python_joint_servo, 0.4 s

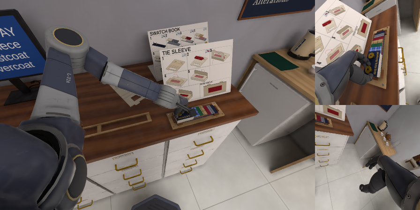R joints 13 104 77 122 -78 -114 -120, 251 -451 239, 0 0 -100, 99 -17 0, 63, tips 15 8 124, 24 85 125, 6 86 125, -10 40 66, -21 39 60. L joints 28 99 -120 100 51 -43 80, 515 71 60, 0 0 -100, -96 29 0, 26, tips 15 -27 124, 23 -68 125, 6 -68 125, -10 -41 57, -22 -41 52. Torso joints 756. Base. Head 21 50. Camera 106 28 603, 60 23 -77, 36 -93 0
right.servo_j([0.232, 1.819, 1.339, 2.133, -1.354, -1.995, -2.096])
right.gripper.move(0.063)
right.move_thumb(0.015, 0.008, 0.124)
right.move_index(0.024, 0.085, 0.125)
right.move_middle(0.006, 0.086, 0.125)
right.move_ring(-0.010, 0.040, 0.066)
right.move_little(-0.021, 0.039, 0.060)
left.servo_j([0.496, 1.724, -2.090, 1.749, 0.885, -0.750, 1.390])
left.gripper.move(0.026)
left.move_thumb(0.015, -0.027, 0.124)
left.move_index(0.023, -0.068, 0.125)
left.move_middle(0.006, -0.068, 0.125)
left.move_ring(-0.010, -0.041, 0.057)
left.move_little(-0.022, -0.041, 0.052)
torso.move(0.756)
base.move(0.000, 0.000, 0.000)
head.move(0.367, 0.874)

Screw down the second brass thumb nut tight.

right.servo_j([0.232, 1.818, 1.342, 2.133, -1.351, -1.994, -2.097])
right.gripper.move(0.062)
right.move_thumb(0.015, 0.007, 0.124)
right.move_index(0.024, 0.086, 0.125)
right.move_middle(0.007, 0.086, 0.125)
left.servo_j([0.241, 1.611, -1.978, 1.607, 0.971, -1.419, 2.052])
left.gripper.move(0.027)
left.move_thumb(0.015, -0.026, 0.124)
left.move_middle(0.006, -0.067, 0.125)
left.move_ring(-0.010, -0.040, 0.064)
left.move_little(-0.021, -0.039, 0.057)
torso.move(0.757)
head.move(0.367, 0.872)
